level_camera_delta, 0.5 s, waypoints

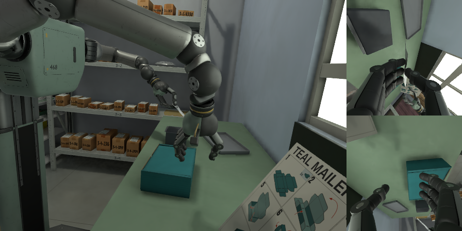R 88 243 579, 6 93 36, -98 0 18, 66, tips 0 -43 145, 23 41 146, 0 41 147, -23 41 146. L 14 198 1093, 65 63 -43, 66 -75 -10, 0, tips 0 9 144, 23 -6 146, 0 -6 146, -23 -6 145. Base. Camera 1218, 2 23 97, 100 -7 0

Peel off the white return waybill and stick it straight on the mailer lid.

R501500500500500500501t500500500i500500500m500500500r500500500 L522499378505509498500t500499499i500500500m500502499r500500500 B500500500
